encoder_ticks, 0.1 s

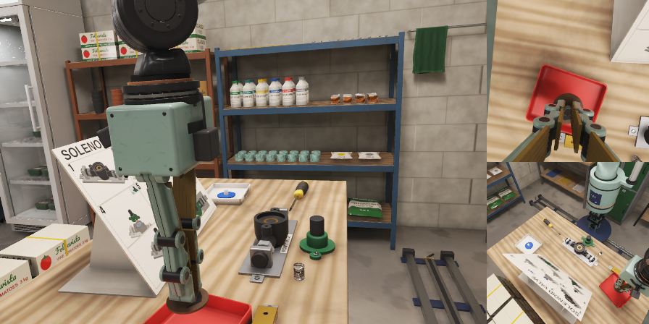R joints -39 49 84 -1 47 39, 726 559 100, 0 -1 -100, 0 -100 1, 12. Torso joints 162. Camera 520 949 362, 27 -93 -23, -96 -27 -6
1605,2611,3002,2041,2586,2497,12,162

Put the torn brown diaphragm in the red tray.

1607,2613,3010,2046,2570,2492,9,162
